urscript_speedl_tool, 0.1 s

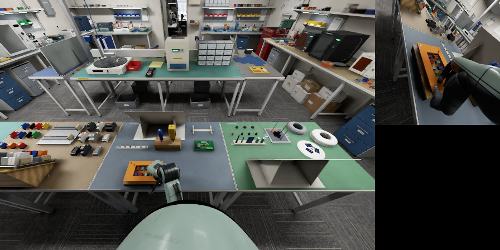R -179 748 306, 0 100 1, -72 0 70, 10, tips 22 35 129, 24 77 130, 8 53 89, -13 48 80. Base. Head 0 45. Camera 811, 0 71 71, 100 0 0

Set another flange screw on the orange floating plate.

speedl(in_tool([0.000, 0.014, -0.055, 0.00, 0.00, 0.00]), a=5)
rq_move(231)
set_thumb([0.000, 0.000, 0.000])
set_index([0.000, 0.000, 0.000])
set_middle([0.000, 0.000, 0.000])
set_ring([0.000, 0.000, 0.000])
set_base([0.000, 0.000, 0.00])
set_head([0.00, 0.00])
